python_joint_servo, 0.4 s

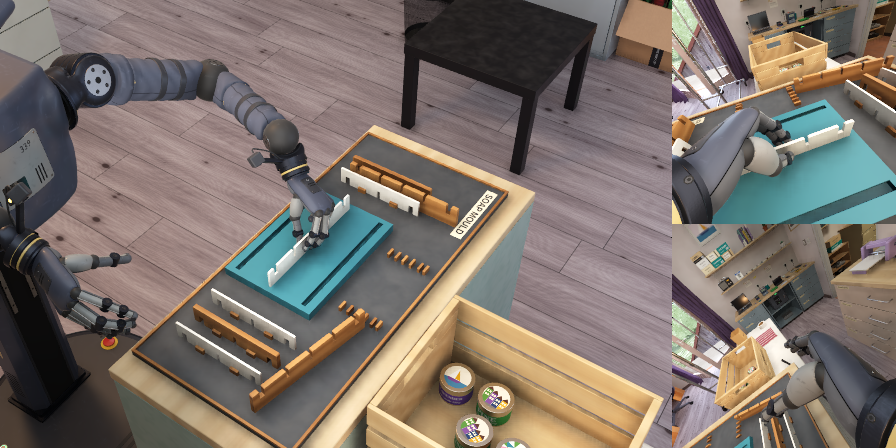R joints 76 55 -57 140 -145 87 -35, 517 -139 325, 63 66 -41, 71 -71 -6, 96, tips 15 -12 123, 21 106 124, 4 106 125, -13 107 122, -28 104 102. L joints 22 62 -23 108 67 -50 32, 546 292 57, 7 -42 -91, -99 4 -10, 3, tips 14 -36 124, 23 -54 125, 6 -54 125, -11 -43 56, -22 -42 51. Torso joints 684. Camera 1234 -667 1273, -38 60 -70, 85 53 -1
right.servo_j([1.330, 0.955, -0.992, 2.444, -2.524, 1.522, -0.611])
right.gripper.move(0.096)
right.move_thumb(0.015, -0.012, 0.123)
right.move_index(0.021, 0.106, 0.124)
right.move_middle(0.004, 0.106, 0.125)
right.move_ring(-0.013, 0.107, 0.122)
right.move_little(-0.028, 0.104, 0.102)
left.servo_j([0.375, 1.085, -0.406, 1.883, 1.170, -0.874, 0.550])
left.gripper.move(0.003)
left.move_thumb(0.014, -0.036, 0.124)
left.move_index(0.023, -0.054, 0.125)
left.move_middle(0.006, -0.054, 0.125)
left.move_ring(-0.011, -0.043, 0.056)
left.move_little(-0.022, -0.042, 0.051)
torso.move(0.684)

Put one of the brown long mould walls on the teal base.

left.servo_j([0.391, 1.093, -0.401, 1.894, 1.179, -0.895, 0.560])
left.gripper.move(0.016)
left.move_thumb(0.014, -0.029, 0.124)
left.move_index(0.023, -0.064, 0.125)
left.move_middle(0.006, -0.064, 0.125)
left.move_ring(-0.011, -0.041, 0.060)
left.move_little(-0.022, -0.041, 0.055)
